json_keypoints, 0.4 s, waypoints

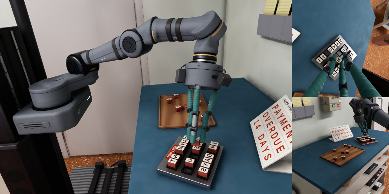R 552 -230 86, -19 -36 -91, -41 -82 41, 26. Base. Camera 458 -711 424, -6 92 -39, 100 2 -9
{"arm": {"points": [574.9, -187.1, 195.6, 561.6, -211.6, 76.7, 543.0, -248.9, 95.2]}, "base": [0.0, 0.0, 0.000]}

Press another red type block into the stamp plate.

{"arm": {"points": [572.4, -192.4, 179.1, 552.9, -227.9, 65.7, 544.3, -244.0, 73.9]}, "base": [0.0, 0.1, 0.000]}
